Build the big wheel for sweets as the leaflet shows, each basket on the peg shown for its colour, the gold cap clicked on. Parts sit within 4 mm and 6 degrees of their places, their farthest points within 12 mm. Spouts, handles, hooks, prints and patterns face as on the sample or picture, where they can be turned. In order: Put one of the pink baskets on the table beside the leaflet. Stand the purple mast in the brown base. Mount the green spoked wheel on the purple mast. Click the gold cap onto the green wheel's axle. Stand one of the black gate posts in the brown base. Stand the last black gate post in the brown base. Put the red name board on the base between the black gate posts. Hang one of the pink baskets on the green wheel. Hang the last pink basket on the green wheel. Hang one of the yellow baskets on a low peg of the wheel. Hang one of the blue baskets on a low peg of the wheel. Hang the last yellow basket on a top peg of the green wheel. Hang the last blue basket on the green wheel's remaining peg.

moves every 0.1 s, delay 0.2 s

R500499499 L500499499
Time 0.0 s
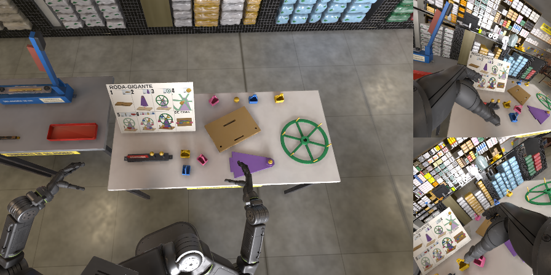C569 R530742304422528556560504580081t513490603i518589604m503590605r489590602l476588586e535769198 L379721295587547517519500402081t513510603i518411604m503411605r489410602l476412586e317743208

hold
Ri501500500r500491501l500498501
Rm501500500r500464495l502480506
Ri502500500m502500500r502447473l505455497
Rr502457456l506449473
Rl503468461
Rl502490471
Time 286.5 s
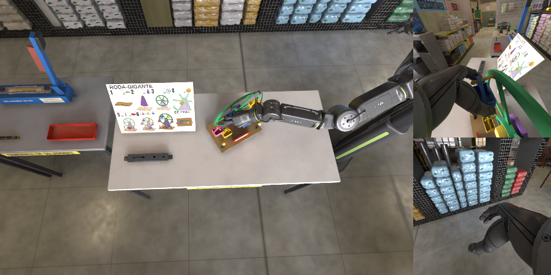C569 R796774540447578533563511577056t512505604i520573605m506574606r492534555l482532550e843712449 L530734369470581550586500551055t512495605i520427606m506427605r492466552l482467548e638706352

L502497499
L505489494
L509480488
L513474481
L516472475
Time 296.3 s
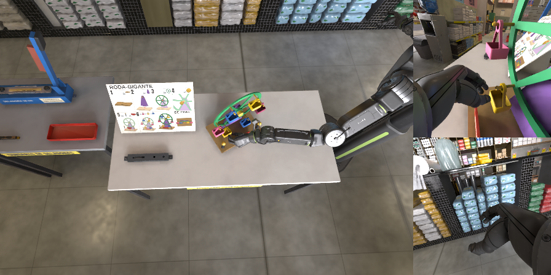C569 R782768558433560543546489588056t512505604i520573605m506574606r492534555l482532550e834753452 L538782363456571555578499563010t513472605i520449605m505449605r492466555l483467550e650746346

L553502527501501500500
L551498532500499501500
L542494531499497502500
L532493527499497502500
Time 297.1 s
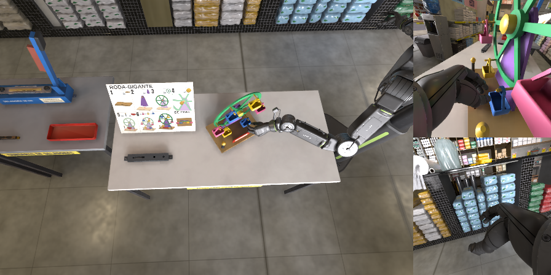C569 R782768558433560543546489588056t512505604i520573605m506574606r492534555l482532550e834753452 L562781378455571554577500564010t513472605i520449605m505449605r492466555l483467550e670759341

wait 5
L500500500
hold
L500500500
hold
hold
L496499507
L493498513
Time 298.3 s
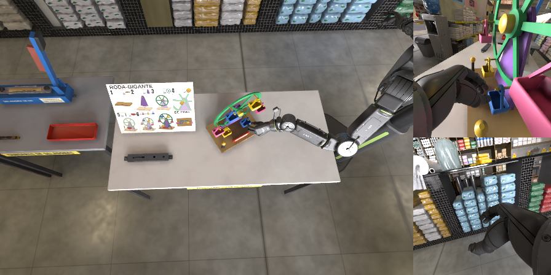C569 R782768558433560543546489588056t512505604i520573605m506574606r492534555l482532550e834753452 L562782378455571554577500564010t513472605i520449605m505449605r492466555l483467550e670759341

L492498515
L494499512
L496499508
L497499507
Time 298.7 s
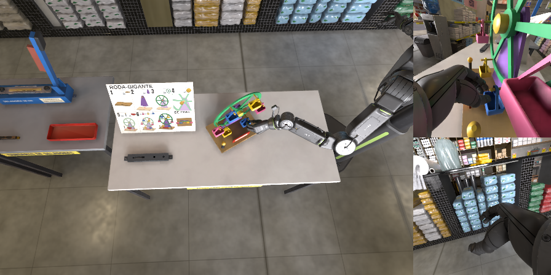C569 R782768558433560543546489588056t512505604i520573605m506574606r492534555l482532550e834753452 L560781382455571554577500564010t513472605i520449605m505449605r492466555l483467550e667760345

L497499505
hold
L500499500
L503499496e502497493
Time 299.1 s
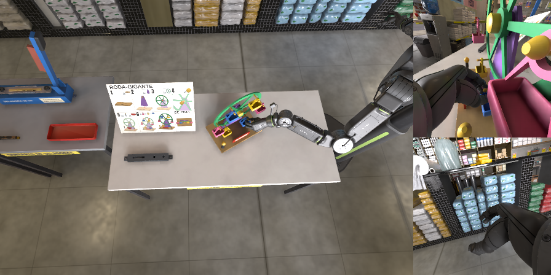C569 R782768558433560543546489588056t512505604i520573605m506574606r492534555l482532550e834753452 L558781384455571554577500564010t513472605i520449605m505449605r492466555l483467550e666760346

L508500486
L513501479
L511501481
L507500489
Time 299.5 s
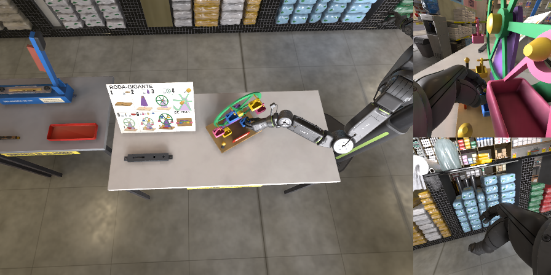C569 R782768558433560543546489588056t512505604i520573605m506574606r492534555l482532550e834753452 L560781381455571554577500564010t513472605i520449605m505449605r492466555l483467550e668759343

hold
hold
hold
L508489498500501500500
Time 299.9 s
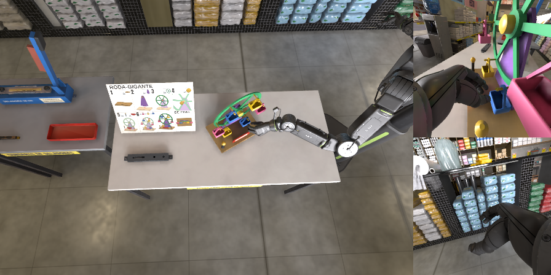C569 R782768558433560543546489588056t512505604i520573605m506574606r492534555l482532550e834753452 L562782378455571554577500564010t513472605i520449605m505449605r492466555l483467550e670759341

L516477497
L524464497501502500500
L529455499503502500500
L530450506504502502500e513494484
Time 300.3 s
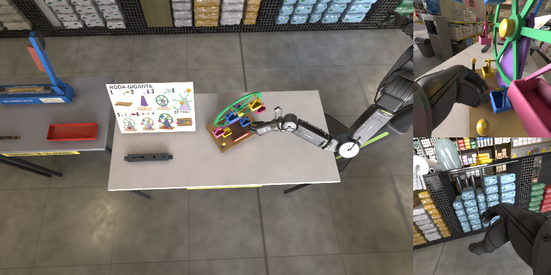C569 R782768558433560543546489588056t512505604i520573605m506574606r492534555l482532550e834753452 L565777377455571555577500563010t513472605i520449605m505449605r492466555l483467550e672758337

L528450514506502504500e510497490
L521458519506501506500e505500498
L513468521505501506500
L507480516
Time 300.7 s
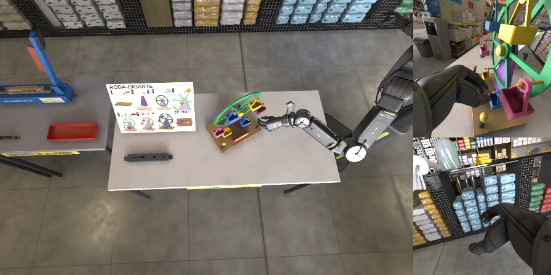C569 R782768558433560543546489588056t512505604i520573605m506574606r492534555l482532550e834753452 L575761380454567559579499562010t513472605i520449605m505449605r492466555l483467550e676757334

L503490508502500502500
hold
L500499500
hold
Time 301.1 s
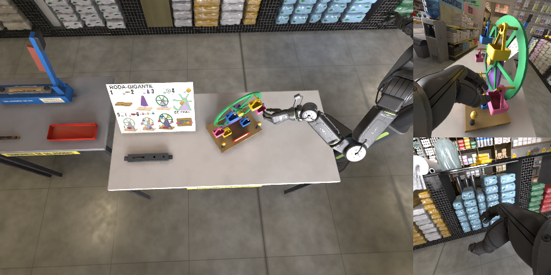C569 R782768558433560543546489588056t512505604i520573605m506574606r492534555l482532550e834753452 L577754384452562561579501562010t513472605i520449605m505449605r492466555l483467550e676757335

hold
L496500508
L492499515
L491499516
R500500500 L493499512
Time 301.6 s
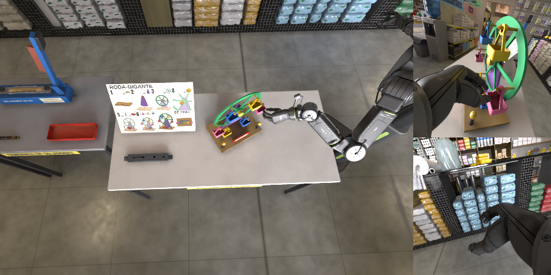C569 R782768558433560543546489588056t512505604i520573605m506574606r492534555l482532550e834753452 L576754386451562562579500562010t513472605i520449605m505449605r492466555l483467550e674757336

L495499509
L496499507
L497499506
hold
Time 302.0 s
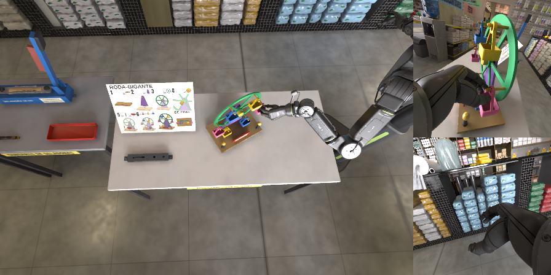C569 R782768558433560543546489588056t512505604i520573605m506574606r492534555l482532550e834753452 L574754390452562562579500562010t513472605i520449605m505449605r492466555l483467550e671757338

L501500500
L503500496
L509500486
L513501478
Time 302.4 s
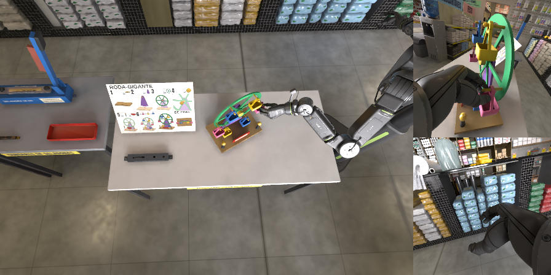C569 R782768558433560543546489588056t512505604i520573605m506574606r492534555l482532550e834753452 L573754391451562562579500562010t513472605i520449605m505449605r492466555l483467550e670758339

L511501481e516499487
L507500489
hold
hold
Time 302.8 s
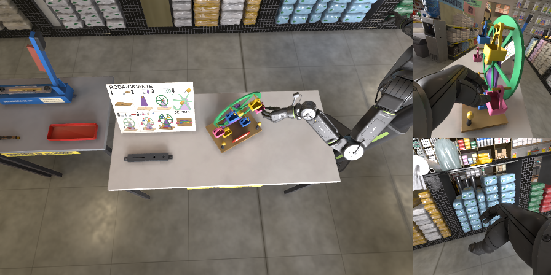C569 R782768558433560543546489588056t512505604i520573605m506574606r492534555l482532550e834753452 L576754385451562562579500562010t513472605i520449605m505449605r492466555l483467550e675757335

L500500500
hold
L499495494
L497487485
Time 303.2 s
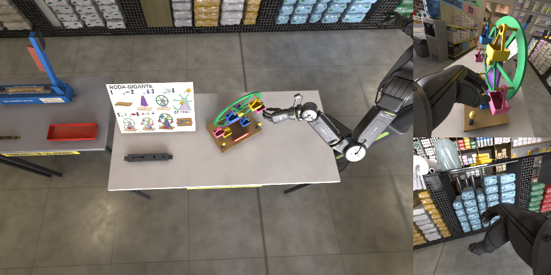C569 R782768558433560543546489588056t512505604i520573605m506574606r492534555l482532550e834753452 L577754385451562562579500562010t513472605i520449605m505449605r492466555l483467550e676757335

L493475477
L486463474499499500500
L480452477
L476446485e468468493
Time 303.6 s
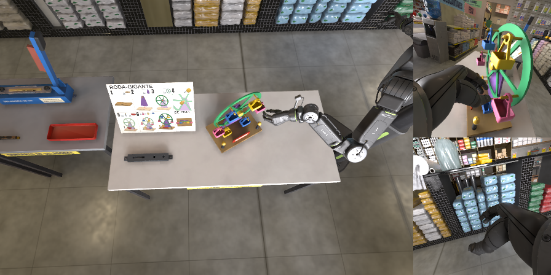C569 R782768558433560543546489588056t512505604i520573605m506574606r492534555l482532550e834753452 L575747378451562561579500562010t513472605i520449605m505449605r492466555l483467550e674754332

L476449494501500500500e467466495
L477457500
L483470502
L490483502
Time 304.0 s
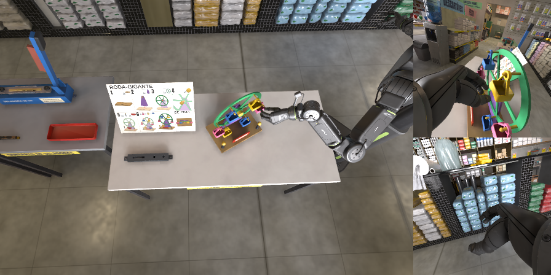C569 R782768558433560543546489588056t512505604i520573605m506574606r492534555l482532550e834753452 L566731375452562562579500562010t513472605i520449605m505449605r492466555l483467550e663743330

hold
hold
hold
hold
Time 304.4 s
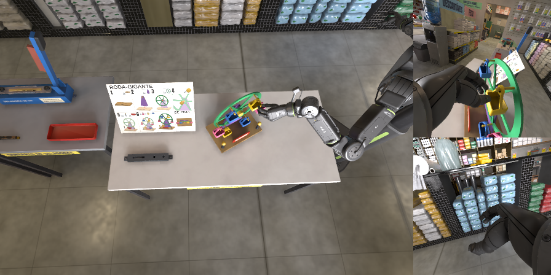C569 R782768558433560543546489588056t512505604i520573605m506574606r492534555l482532550e834753452 L564726375451562562578500562010t513472605i520449605m505449605r492466555l483467550e659739330

L497499508
L493499515
L492498516500500501500
L494499512
L496499509
L497499507
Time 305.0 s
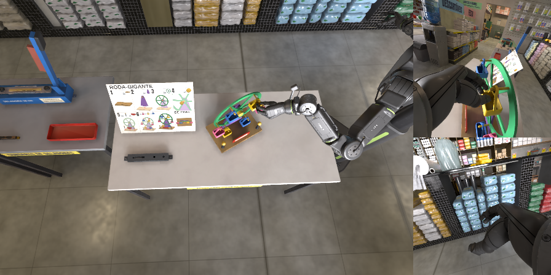C569 R782768558433560543546489588056t512505604i520573605m506574606r492534555l482532550e834753452 L561726379451562562578500562010t513472605i520449605m505449605r492466555l483467550e657737331

L498499505
L499499503
L501499500
L503499496
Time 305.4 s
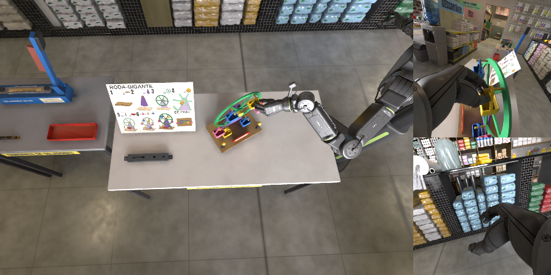C569 R782768558433560543546489588056t512505604i520573605m506574606r492534555l482532550e834753452 L560726381451562561578500562010t513472605i520449605m505449605r492466555l483467550e655736332

L509500487
L513501479
L511501481
L507500489
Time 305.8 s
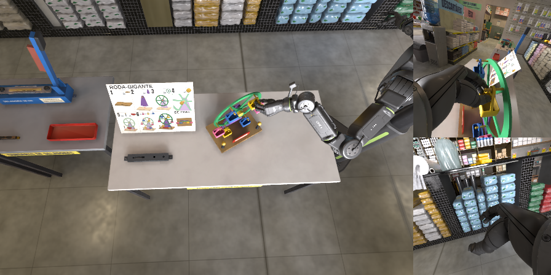C569 R782768558433560543546489588056t512505604i520573605m506574606r492534555l482532550e834753452 L561726379451562562578500562010t513472605i520449605m505449605r492466555l483467550e658739331

hold
L501500500
hold
hold
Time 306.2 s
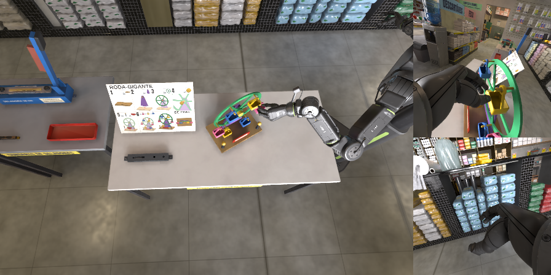C569 R782768558433560543546489588056t512505604i520573605m506574606r492534555l482532550e834753452 L564726375451562562578501562010t513472605i520449605m505449605r492466555l483467550e660740331

B497503500
B488512499
B477522498
B469529498
B469529498
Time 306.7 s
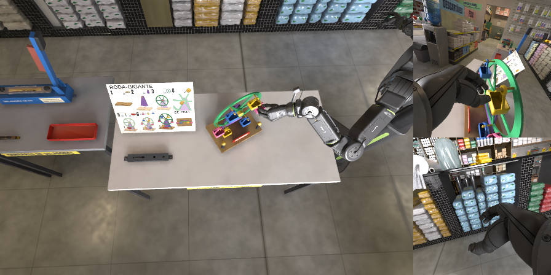C569 R782769555433561543546489588056t512505604i520573605m506574606r492534555l482532550e834752444 L564726373451562561579501562010t513472605i520449605m505449605r492466555l483467550e660740324

B475524499
B486513499
hold
hold
